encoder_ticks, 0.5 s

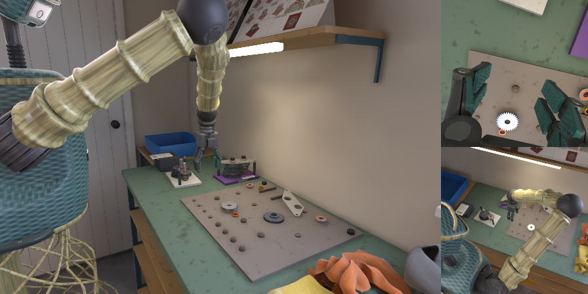R joints 127 23 48 115 -65 -55 -19, 638 -27 137, 0 2 -100, 100 -1 0, 76. Torso joints 645. Base. Camera 236 -998 499, 42 87 -26, 90 -43 0
3493,2313,2589,3357,1312,1423,1835,76,645,0,0,2048

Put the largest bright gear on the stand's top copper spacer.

3490,2420,2511,3373,1250,1432,1763,76,644,0,0,2048
